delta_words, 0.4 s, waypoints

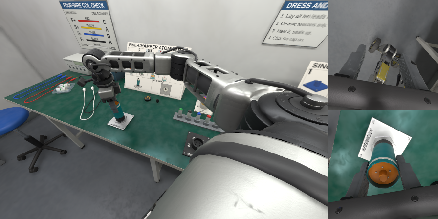R -226 345 374, 0 100 0, -30 0 95, 44. L -442 235 -104, 1 100 0, 35 0 94, 57. Base. Head -44 44. Camera 446, 0 70 72, 100 0 0

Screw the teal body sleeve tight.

R right 0 ccw 11 open 15 L right 0 B500500500 E501500
